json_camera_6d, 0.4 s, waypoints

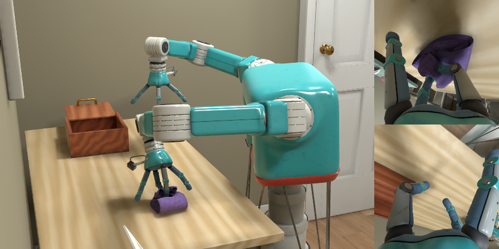R -104 -75 1897, 2 95 30, 7 30 -95, 41, tips 0 -27 123, 96 0 108, 0 27 123, -96 0 108. L -65 202 1506, 24 96 -16, -37 24 89, 0, tips 0 7 121, 85 0 117, 0 -6 126, -79 0 120. Base. Camera 680, -2 -95 -30
{"right": {"position": [-0.104, -0.075, 1.897], "rotation": [0.997, -0.041, 0.058, 0.068, 0.297, -0.952], "gripper": 0.041, "thumb": [0.000, -0.027, 0.123], "index": [0.096, 0.000, 0.108], "middle": [0.000, 0.027, 0.123], "ring": [-0.096, 0.000, 0.108]}, "left": {"position": [-0.065, 0.202, 1.506], "rotation": [-0.897, 0.151, -0.416, -0.375, 0.243, 0.895], "gripper": 0.000, "thumb": [0.000, 0.007, 0.121], "index": [0.085, 0.000, 0.117], "middle": [0.000, -0.006, 0.126], "ring": [-0.079, 0.000, 0.120]}, "base": [0.000, 0.000, 0.000]}

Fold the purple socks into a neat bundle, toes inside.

{"right": {"position": [-0.104, -0.074, 1.898], "rotation": [0.997, -0.042, 0.058, 0.068, 0.297, -0.953], "gripper": 0.040, "thumb": [0.000, -0.028, 0.123], "index": [0.096, 0.000, 0.108], "middle": [0.000, 0.028, 0.123], "ring": [-0.096, 0.000, 0.108]}, "left": {"position": [-0.065, 0.204, 1.506], "rotation": [-0.897, 0.151, -0.416, -0.375, 0.241, 0.895], "gripper": 0.000, "thumb": [0.000, -0.023, 0.094], "index": [0.086, 0.000, 0.117], "middle": [0.000, 0.039, 0.068], "ring": [-0.076, 0.000, 0.122]}, "base": [0.000, 0.000, 0.000]}
